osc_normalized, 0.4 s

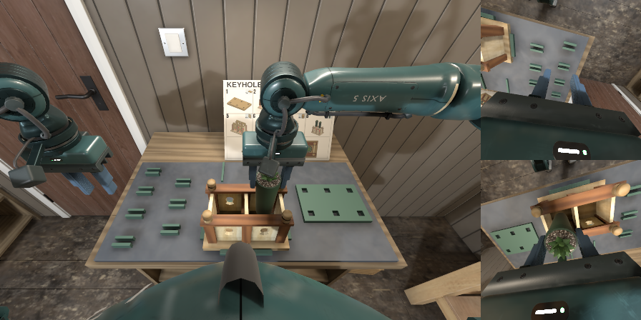R 376 -59 223, 0 0 -100, 0 100 0, 55. L 354 295 230, 0 -1 -100, 0 100 -1, 39. Base. Head 0 45. Camera 111 0 555, 71 0 -71, 0 -100 0

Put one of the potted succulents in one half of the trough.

[-0.005, 0.000, -0.180, 0.014, 0.000, 0.000, 0.19, 0.000, 0.000, 0.000, 0.000, 0.000, 0.000, 0.29, 0.000, 0.000, 0.000, 0.000, 0.000]
